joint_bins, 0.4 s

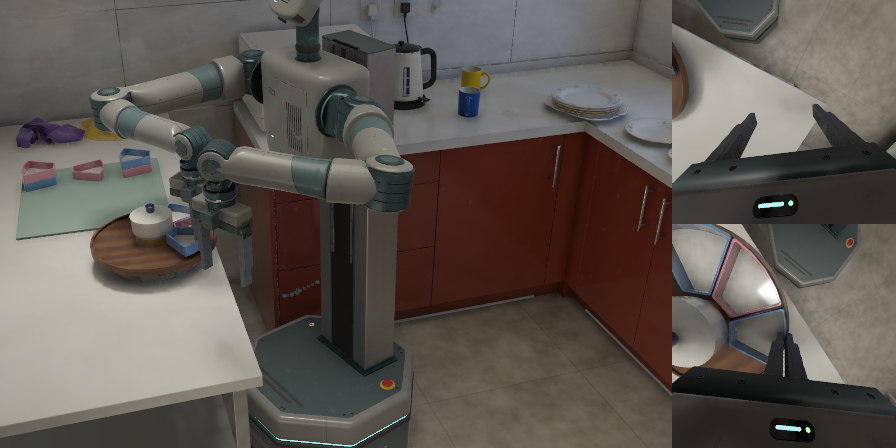R joints 88 6 -90 110 -92 91 -102, 450 85 96, 0 0 -100, -44 90 0, 4. L joints 100 62 -91 111 -83 95 -116, 544 373 180, 0 0 -100, -26 97 0, 104. Torso joints 673. Base. Camera 1265 1701 1104, -53 -70 -48, -79 61 0

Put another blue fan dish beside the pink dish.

125 128 125 128 125 126 127 0 128 128 128 128 128 128 128 208 128 128 128 128
